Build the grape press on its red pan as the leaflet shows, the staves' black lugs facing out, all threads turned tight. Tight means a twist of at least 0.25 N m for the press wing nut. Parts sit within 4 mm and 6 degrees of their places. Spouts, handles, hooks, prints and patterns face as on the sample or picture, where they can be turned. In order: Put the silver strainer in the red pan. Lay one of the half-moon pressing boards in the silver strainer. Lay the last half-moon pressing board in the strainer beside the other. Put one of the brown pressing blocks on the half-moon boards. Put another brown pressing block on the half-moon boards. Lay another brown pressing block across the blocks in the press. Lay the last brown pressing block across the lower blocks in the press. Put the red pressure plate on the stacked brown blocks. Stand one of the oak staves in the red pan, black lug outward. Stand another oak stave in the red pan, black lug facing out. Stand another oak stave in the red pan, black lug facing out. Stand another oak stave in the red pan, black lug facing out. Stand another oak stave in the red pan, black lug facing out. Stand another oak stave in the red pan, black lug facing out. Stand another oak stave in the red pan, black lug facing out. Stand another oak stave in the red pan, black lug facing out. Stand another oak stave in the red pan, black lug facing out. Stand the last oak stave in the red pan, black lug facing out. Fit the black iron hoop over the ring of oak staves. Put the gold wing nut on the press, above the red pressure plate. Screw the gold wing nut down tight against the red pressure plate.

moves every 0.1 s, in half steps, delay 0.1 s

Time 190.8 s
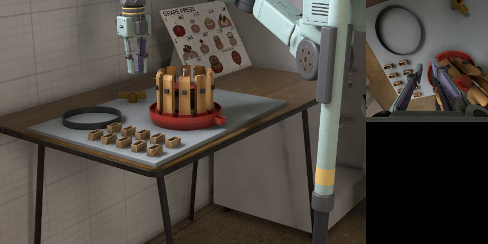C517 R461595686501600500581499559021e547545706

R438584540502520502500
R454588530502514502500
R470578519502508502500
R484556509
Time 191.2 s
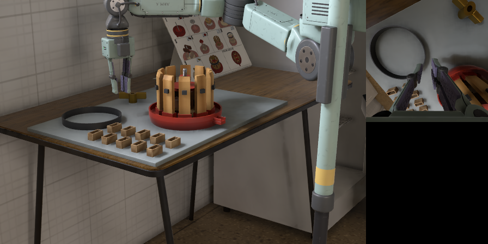C517 R450613693501600500587500550021e540555705

R496532501
hold
R502504500500502500500
hold
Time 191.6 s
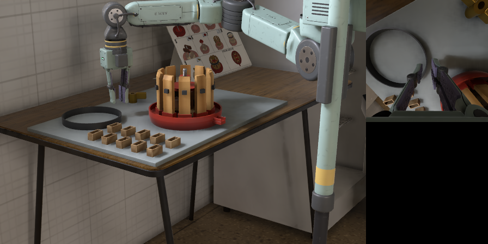C517 R450617693500600500587500549021e539556705

hold
R500514500
R498526500
R498540500e501524504
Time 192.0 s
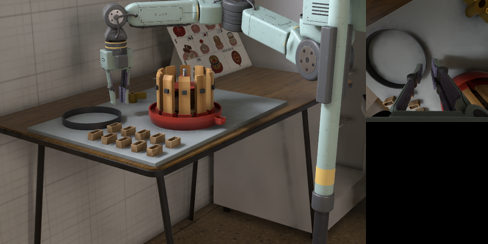C517 R450619693501600500587500549021e539558705

R500542498e501528506
R500534500
R500522500500500502479
R500512500
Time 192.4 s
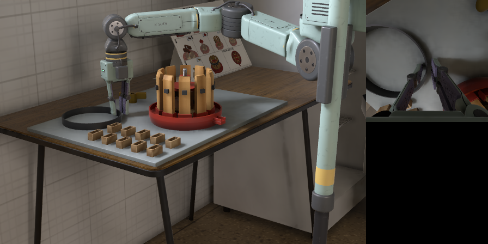C517 R450626693500600500587500549021e539562706

R500506500
hold
hold
hold
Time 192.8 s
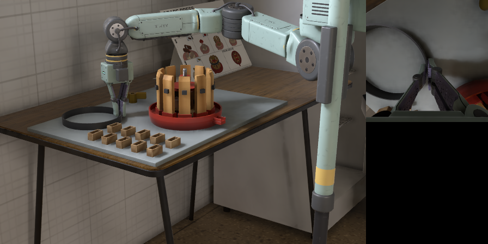C517 R450627693500600500587500549002e539563706

R500482500
R500458500
R500424500500498500500
R504400501500496502500
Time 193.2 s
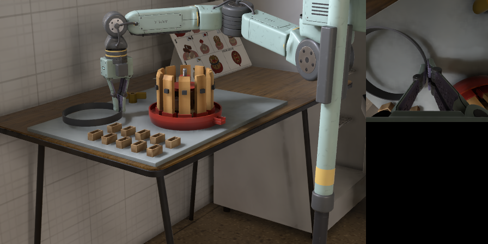C517 R450622693500600500587500549002e539561706

R513388504499488504500
R525390508497478504500
R544400516495460505500
R563416521493442507500
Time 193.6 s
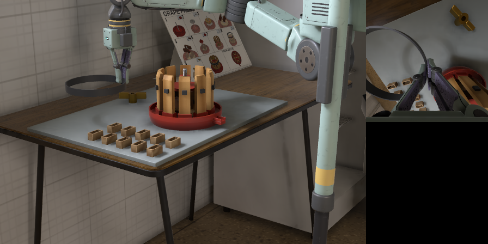C517 R455597695498600499577503564002e545548706

R580436528488428508500
R592454532486416508500
R600472534485410505500
R602484534485408503500e580512528
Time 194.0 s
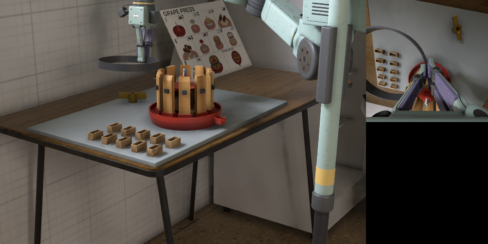C517 R474586701496599488528512595002e563549714

R596496533484414499500e570498516
R586504529486424498500e557494510
R558514518490450498500e535504508
R531520510494472499500e517512507
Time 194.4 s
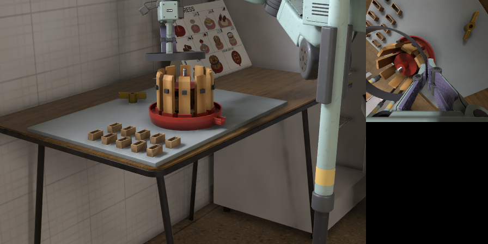C517 R490586706504598481478520596002e574549717

R512514502496490497500e504508503
R504506501
R500500500498500500500
hold
hold
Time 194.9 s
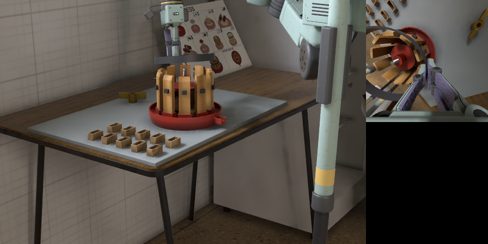C517 R492588707506598479471522593002e576550717

hold
R502506500498506498500
R502514500501512496500
R502522500
